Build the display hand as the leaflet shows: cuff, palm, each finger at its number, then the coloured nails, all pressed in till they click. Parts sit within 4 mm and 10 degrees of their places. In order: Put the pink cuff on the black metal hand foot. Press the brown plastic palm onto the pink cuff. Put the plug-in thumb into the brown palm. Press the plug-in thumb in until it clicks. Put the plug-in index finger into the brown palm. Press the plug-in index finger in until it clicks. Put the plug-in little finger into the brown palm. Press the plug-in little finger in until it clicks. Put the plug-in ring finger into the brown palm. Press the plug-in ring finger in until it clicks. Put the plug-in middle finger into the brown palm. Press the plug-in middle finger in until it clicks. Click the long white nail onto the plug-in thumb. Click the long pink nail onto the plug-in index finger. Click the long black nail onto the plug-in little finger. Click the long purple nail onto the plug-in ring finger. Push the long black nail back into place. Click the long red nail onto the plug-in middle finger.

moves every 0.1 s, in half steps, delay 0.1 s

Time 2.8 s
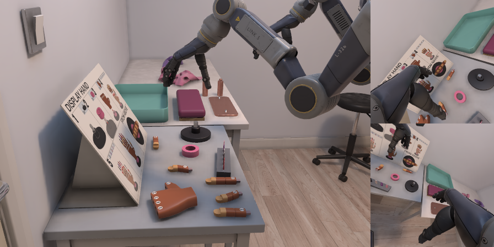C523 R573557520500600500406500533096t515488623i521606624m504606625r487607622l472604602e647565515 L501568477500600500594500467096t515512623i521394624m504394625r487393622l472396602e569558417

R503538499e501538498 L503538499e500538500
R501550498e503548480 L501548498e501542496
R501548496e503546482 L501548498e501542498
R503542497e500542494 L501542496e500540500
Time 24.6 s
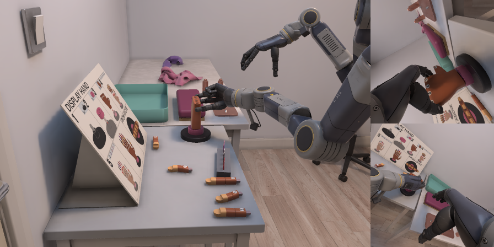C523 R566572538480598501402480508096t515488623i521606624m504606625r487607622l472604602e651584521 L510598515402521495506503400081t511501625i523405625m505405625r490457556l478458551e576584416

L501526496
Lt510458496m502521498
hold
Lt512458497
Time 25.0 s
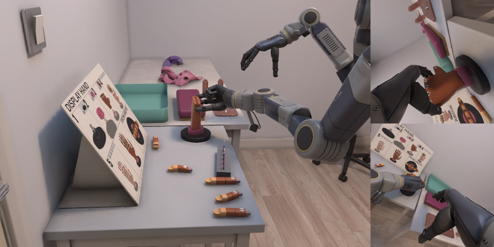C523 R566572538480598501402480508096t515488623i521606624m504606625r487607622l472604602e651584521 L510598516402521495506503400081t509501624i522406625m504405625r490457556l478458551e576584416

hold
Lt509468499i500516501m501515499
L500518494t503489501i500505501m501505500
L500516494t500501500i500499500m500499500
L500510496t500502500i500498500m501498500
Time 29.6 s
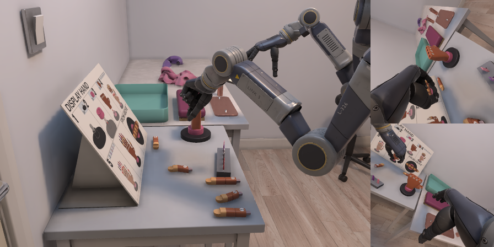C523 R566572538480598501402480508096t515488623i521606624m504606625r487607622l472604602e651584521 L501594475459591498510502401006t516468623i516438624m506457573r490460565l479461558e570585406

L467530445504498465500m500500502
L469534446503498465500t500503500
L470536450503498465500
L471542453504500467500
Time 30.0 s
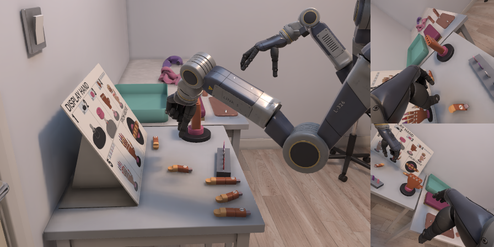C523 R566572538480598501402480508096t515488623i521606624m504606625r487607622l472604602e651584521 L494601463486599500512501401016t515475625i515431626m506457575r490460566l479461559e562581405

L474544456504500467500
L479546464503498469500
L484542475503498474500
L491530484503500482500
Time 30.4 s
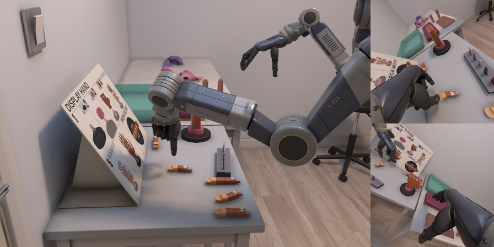C523 R566572538480598501402480508096t515488623i521606624m504606625r487607622l472604602e651584521 L490612455511599502513501401016t515476624i515431626m506457575r490460566l479461559e554576404

L496516492502500490500
hold
L501500498
hold
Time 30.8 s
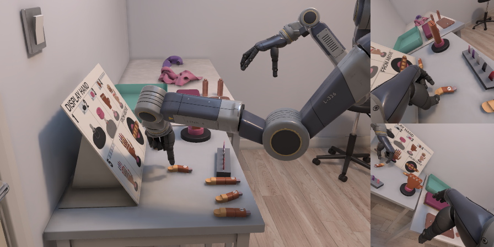C523 R566572538481598501402480508096t515488623i521606624m504606625r487607622l472604602e651584521 L489615454518598503513501401016t515476624i515431626m506457575r490460566l479461559e552574404

hold
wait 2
L503500499
hold
hold
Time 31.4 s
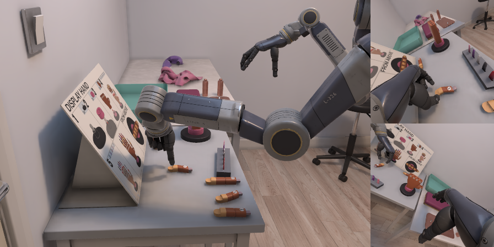C523 R566572538481598501402480508096t515488623i521606624m504606625r487607622l472604602e651584521 L489615454518598503513501401016t515476624i515431626m506457575r490460566l479461559e552575404

L502506501
L502514501
L501520498497500501500
L501524498
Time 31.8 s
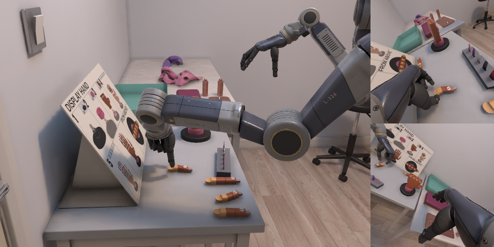C523 R566572538481598501402480508096t515488623i521606624m504606625r487607622l472604602e651584521 L489618454517598502513500401016t515476624i515431626m506457575r490460566l479461559e553575404

L503522499
L503518499
L501512498
L501508498
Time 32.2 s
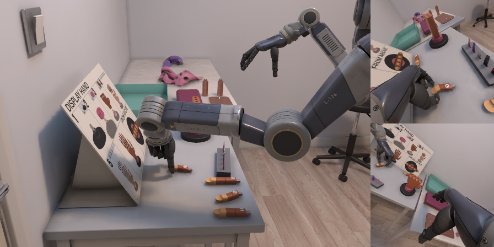C523 R566572538481598501402480508096t515488623i521606624m504606625r487607622l472604602e651584521 L489622454517598502513500401016t515476624i515431626m506457575r490460566l479461559e553575404

hold
L503500499
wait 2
Lt500495500i500506500
hold
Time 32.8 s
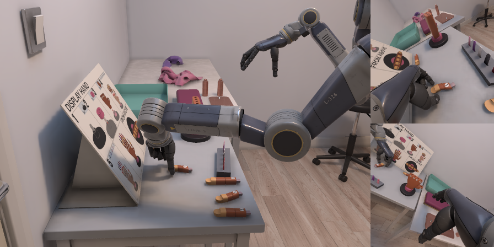C523 R566572538481598501402480508096t515488623i521606624m504606625r487607622l472604602e651584521 L489623454517599502513500401015t515475624i515432626m506457575r490460566l479461559e553575404

Lt500495500i500506500
Lt500496500i500507500
Lt500496500i500506500
Lt500499500i500503499
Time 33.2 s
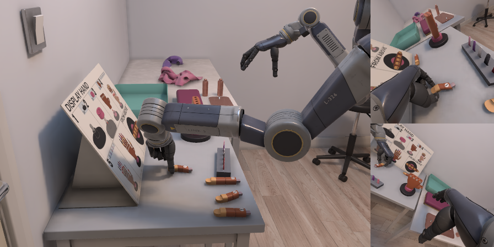C523 R566572538481598501402480508096t515488623i521606624m504606625r487607622l472604602e651584521 L489623454517599502513500401007t515470625i515439626m506457575r490460566l479461559e553575404

Lt500496499i501505498m500500499
L501500498t501492498i502509497m500500497r500500498l500499498
Lt501488496i502511496r500500497l501500497
Lm500500497l501499497
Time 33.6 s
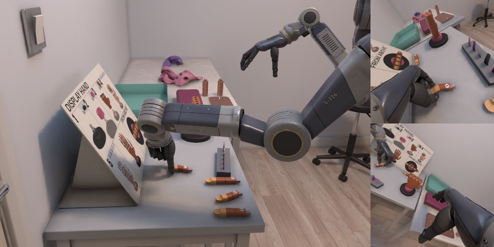C523 R566572538481598501402480508096t515488623i521606624m504606625r487607622l472604602e651584521 L489623454517599502513500401006t515470624i516440625m506457572r490460564l479461558e553575404

L503496499t501488497i501512497m500500497r500500497l501499497
L503492499m500500497r500500497
L505482504500502504500m500500497l500500498
L507468511501502509500i502512496m500500497r500500497l500500498
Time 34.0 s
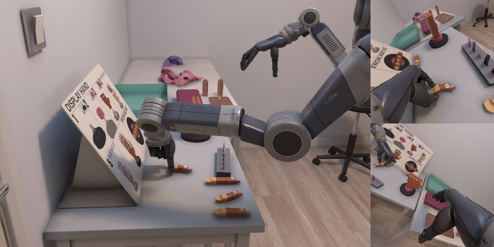C523 R566572538481598501402481508096t515488623i521606624m504606625r487607622l472604602e651584521 L489621454516599502513500401006t515469624i515440626m506456569r490460561l479460555e554575404

L512452524498500516500
L522440538497500525500m500500497r500499497l500499498
L528436551497502531500
L530436558496502533500i502511496m500500497l500499498
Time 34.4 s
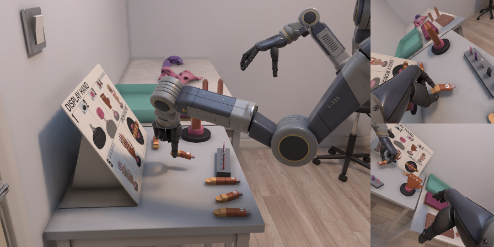C523 R566572538481598501402481508096t515488623i521606624m504606625r487607622l472604602e651584521 L492609462498600500512501401006t515470624i516441626m507456566r490459558l479459552e560580406

L530438562496502535500r500499498
L529440564497502535500
L531442565497502535500m500499498r499499499l500499499
L531444565497502535500
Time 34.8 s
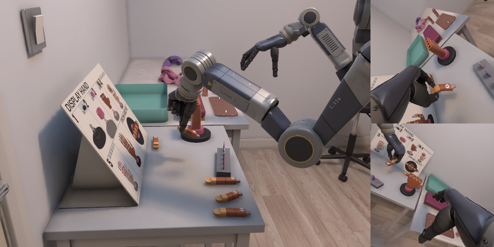C523 R566572538481598501402481508096t515488623i521606624m504606625r487607622l472604602e651584521 L498596477471596498510501401006t515470624i516441626m507456563r490458556l478459551e565582409

L531444567497500535500m500499499r499498499
L530446569496500535500e510496531
L530448569496502535500
L529450571497502535500
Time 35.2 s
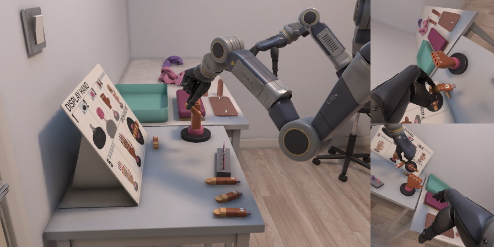C523 R566572538481598501402481508096t515488623i521606624m504606625r487607622l472604602e651584521 L504584492447585496509501400007t515470624i516441626m507455562r490457555l478458551e567581415

L529454571497502537500
L528456573497502537500
L527460576497502535500
L526466578497502535500
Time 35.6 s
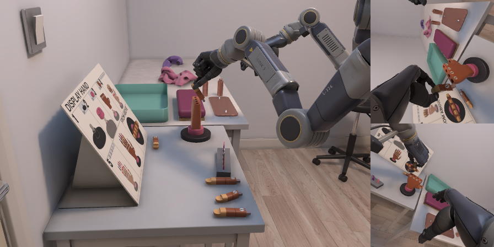C523 R566572538481598501402480508096t515488623i521606624m504606625r487607622l472604602e651584521 L509574509426567495508501400007t515470624i516441626m507455562r490457555l478458551e567577423

L524476579497502535500
L521490580497502535500
L512512575497502535500t502488496
L504536563497502537500
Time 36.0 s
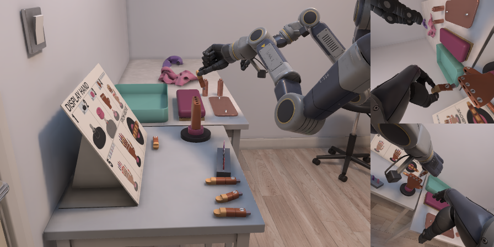C523 R566572538481598501402480508096t515488623i521606624m504606625r487607622l472604602e651584521 L513571527411545494507501400006t515470624i516441626m507455562r490457555l478458551e568572432

L496556545497502535500
L490572526497502531500
L488566508497502525500
L492546499499502519500
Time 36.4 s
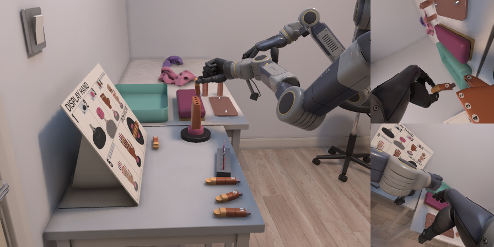C523 R566572538481598501402480508096t515488623i521606624m504606625r487607622l472604602e651584521 L511583534403522494506500400006t515469624i516440626m507455563r490457555l478458551e570571434

L495526496500502511500
hold
hold
hold
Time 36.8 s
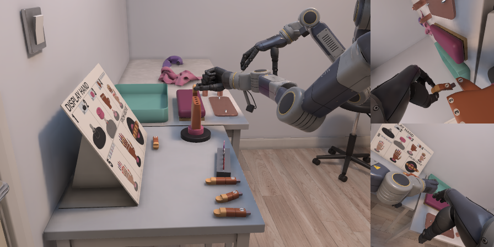C523 R566572538481598501402480508096t515488623i521606624m504606625r487607622l472604602e651584521 L510587534402518495505500400006t515469624i516440626m507455563r490457555l478458551e570572433

hold
hold
L500498496
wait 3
L501502498
L501506498501500503500
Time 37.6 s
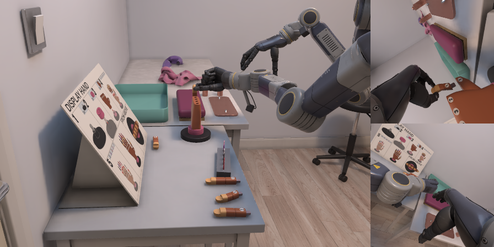C523 R566572538481598501402480508096t515488623i521606624m504606625r487607622l472604602e651584521 L510587534402518495505500400006t515469624i516440626m507455563r490457555l478458551e570572433

L501508496
L501510496
L501510496
L501508498
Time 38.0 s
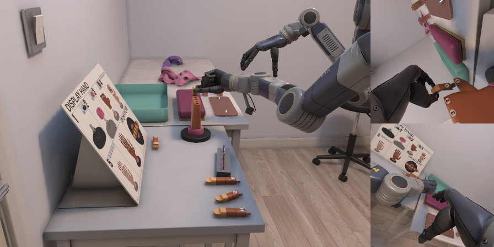C523 R566572538481598501402480508096t515488623i521606624m504606625r487607622l472604602e651584521 L509589534402517495505500400006t515469624i516440626m507455563r490457555l478458551e570572433

L501506498
L501504498
hold
hold
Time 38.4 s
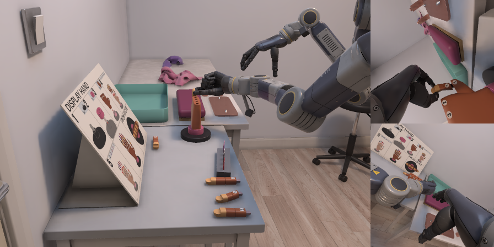C523 R566572538481598501402480508096t515488623i521606624m504606625r487607622l472604602e651584521 L509591534402517495505500400006t515469624i516440626m507455563r490457555l478458551e570572433

hold
Lt501494499i501506499
L501496496t499500500i500501500
Lt500502500i500499500
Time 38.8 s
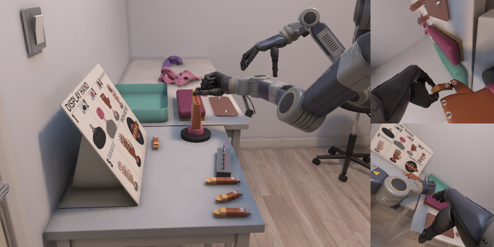C523 R566572538481598501402480508096t515488623i521606624m504606625r487607622l472604602e651584521 L509591534402517495505501400007t515470624i516440626m507455563r490457555l478458551e570572433

L501494496t500503500i500498500
L501488498t500503500i499497500
L501484496
L501480492t500501500i499496499m500501503r500502502l500501502
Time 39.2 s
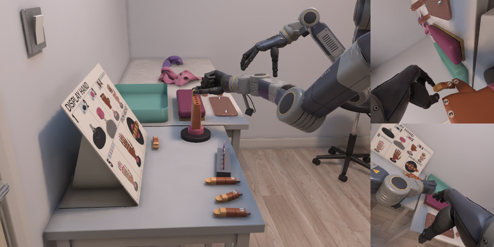C523 R566572538481598501402480508096t515488623i521606624m504606625r487607622l472604602e651584521 L509589534402517495505501400012t515473624i515437626m507455563r490457555l478458551e570572433

L500478487t500499500m500501504r500501504l500501503
L500484478m500501508r500502507l501502506
L498496471l501501503
L498506476l501503504
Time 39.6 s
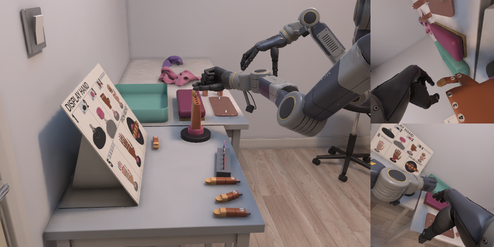C523 R566572538480598501402480508096t515488623i521606624m504606625r487607622l472604602e651584521 L509586530402517495505500400012t515472624i515434625m507457570r490459562l478460556e570575429

L499510485m499500502r500500502l501502503
L500514494i500501500m499500502r500500502
L501516498m500500502r500500502
L501522496m500500502r500500502l500499501
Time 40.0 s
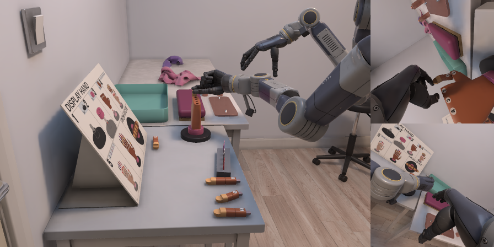C523 R566572538480598501402480508096t515488623i521606624m504606625r487607622l472604602e651584521 L509588529401516495505501400012t515472624i515433625m506457572r490459564l479462558e570576428

L501528496m500500502
L500532496i501503500l500499501
L500532496i501505499
L500532494i502507499
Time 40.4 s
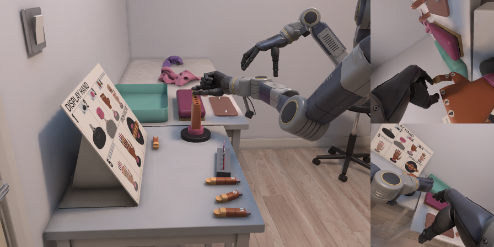C523 R567572538480598501402480508096t515488623i521606624m504606625r487607622l472604602e651584521 L509589529401515496504503400014t515472624i514429626m506457574r490459566l479461559e570575428

Li502508499
Li502509498
Li502510498
Li502511498
L498534493i502511498
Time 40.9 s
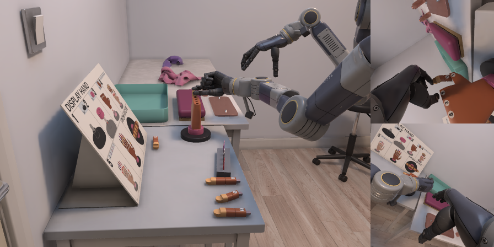C523 R567572538480598501402480508096t515488623i521606624m504606625r487607622l472604602e651584521 L509589529401515496504504400013t515472624i514430626m506457574r490459566l479461560e570575428

hold
L499538491i502511498
hold
hold
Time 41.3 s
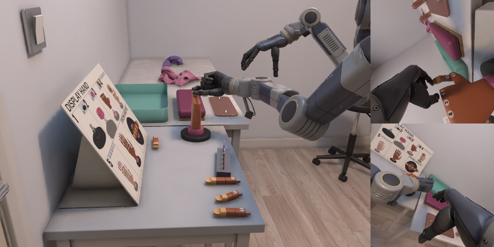C523 R567572537480598501402480508096t515488623i521606624m504606625r487607622l472604602e651584521 L509589529401514496504504400012t515472624i514433626m506457574r490459566l479461560e570575428

R498500499 L499534491t500503500i503506498
L499526491
L499512491t500503500
L501496492i502505498
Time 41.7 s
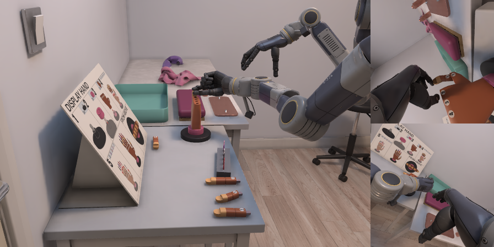C523 R567572538480598501402480508096t515488623i521606624m504606625r487607622l472604602e651584521 L509588529401515496505503400015t515475624i515434625m506457574r490459566l479461560e570576428

L502482488498504493500i502503499
L505472481503508491500
L507472464507514486500i500498501
L507480453510520480500i499495501
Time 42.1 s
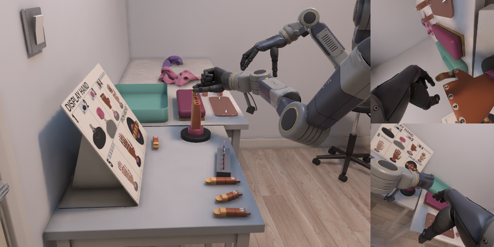C523 R566572538481598501402480508096t515488623i521606624m504606625r487607622l472604602e651584522 L510584525403523503498505400014t515475624i517436624m506457574r490459566l479461560e570580421

L499490444512524479500i498495501
L494496442513524477500
L492502441509526476500
L492504441509526476500i500499500
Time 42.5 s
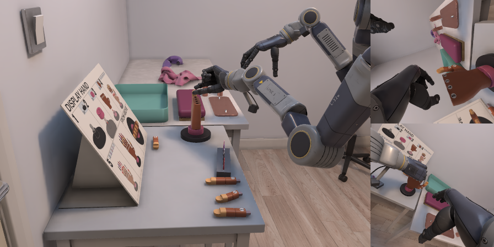C523 R566572538480598501402480508096t515488623i521606624m504606625r487607622l472604602e651584521 L509584514411539523481514403016t515476624i515432625m506457574r490459566l479461560e571586405

L493506440507526477500
L490506441505526476500
L488510440503526475500
L487512438502526473500
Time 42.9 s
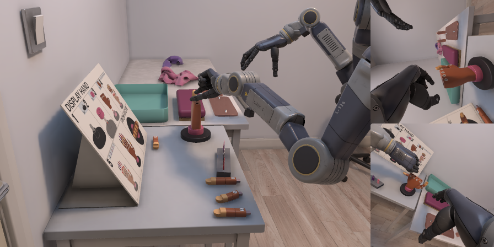C523 R566572538480598501402480508096t515488623i521606624m504606625r487607622l472604602e651584521 L507586502425552541466524409016t515476624i516431625m506457574r490459566l479461560e565584389

L487514433498524471500
L487516431493524472500
L487518431492524471500
L487516431490522471500
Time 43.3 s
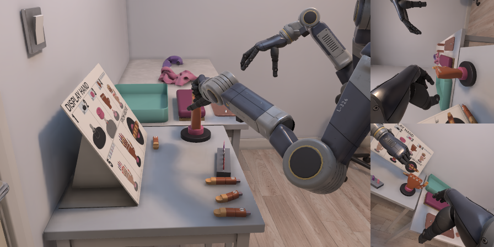C523 R566572538480598501402480508096t515488623i521606624m504606625r487607622l472604602e651584521 L505589488446566551456529415017t515476624i516431625m506457574r490459566l479461560e558579376

L487516431488520470500e470470472
L488516429484518468500e469466475
L490518430482514468500e469468480
L489518432480510467500
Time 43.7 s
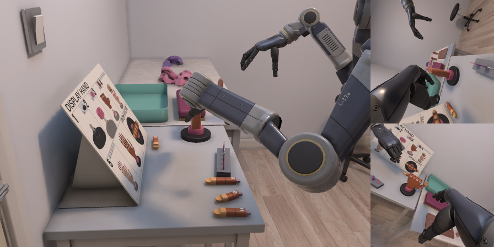C523 R566572538480598501402480508096t515488623i521606624m504606625r487607622l472604602e651584521 L503593473469581550452532418017t515476624i516431625m506457574r490459566l479461560e552573371

L490516434480508469500
L494512436480504469500
L495514438478500468500
L496514441477498470500
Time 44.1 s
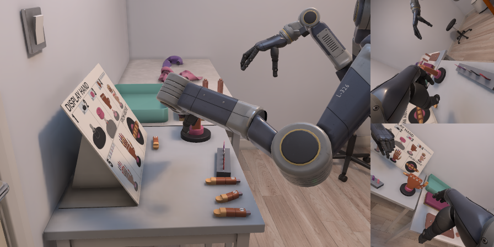C523 R566572538481598501402480508096t515488623i521606624m504606625r487607622l472604602e651584521 L502596459491593537456530415017t515476624i516431625m506457574r490459566l479461560e547567368

L498514444479496471500
L499514446479494471500e481474493
L502514449479492471500e482474491
L502512449479490471500
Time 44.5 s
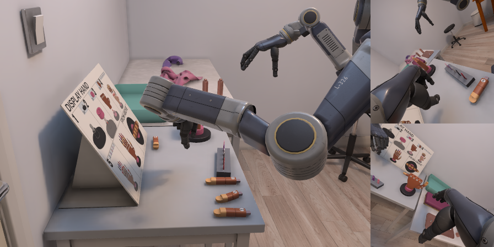C523 R566572538481598501402480508096t515488623i521606624m504606625r487607622l472604602e651584521 L502600447511597522466524409017t515476624i516431625m506457574r490459566l479461560e544562366

L504512450481488471500
L505512453481488471500
L507512453481488471500
L509512454483486472500
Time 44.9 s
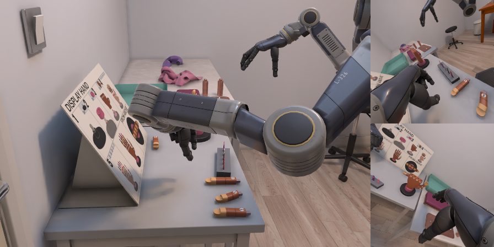C523 R566572537481598501402480508096t515488623i521606624m504606625r487607622l472604602e651584521 L503602437529595511478517404017t515476624i516431625m506457574r490459566l479461560e543560365

L510512455483484470500
L512512456485482471500
L514512456485482473500
L517516453486482474500e508498484
